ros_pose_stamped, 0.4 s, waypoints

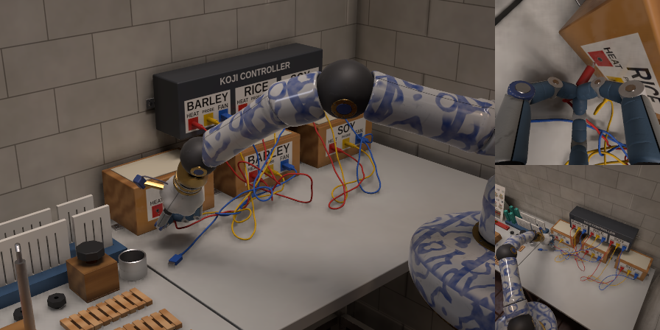R 675 326 844, 61 -12 -79, 22 -93 31, 0, tips 0 -9 133, 6 3 131, -6 7 134. Base. Camera -500 1107 1548, 70 -60 -38, -65 -76 -1
pose: {position: {x: 0.6752, y: 0.3256, z: 0.8443}, orientation: {x: 0.932, y: 0.153, z: 0.308, w: 0.113}}
gripper: {position: 0.0001}
thumb: {thumb_x: 0.0000, thumb_y: -0.0087, thumb_z: 0.1332}
index: {index_x: 0.0065, index_y: 0.0026, index_z: 0.1310}
middle: {middle_x: -0.0055, middle_y: 0.0066, middle_z: 0.1343}
base: {forward: 0.0000, left: 0.0000, turn_left: 0.000}

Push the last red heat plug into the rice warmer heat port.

pose: {position: {x: 0.6841, y: 0.3241, z: 0.8445}, orientation: {x: 0.937, y: 0.129, z: 0.300, w: 0.120}}
gripper: {position: 0.0000}
thumb: {thumb_x: 0.0000, thumb_y: -0.0008, thumb_z: 0.1278}
index: {index_x: -0.0016, index_y: -0.0005, index_z: 0.1257}
middle: {middle_x: 0.0053, middle_y: -0.0025, middle_z: 0.1248}
base: {forward: 0.0001, left: 0.0000, turn_left: 0.000}
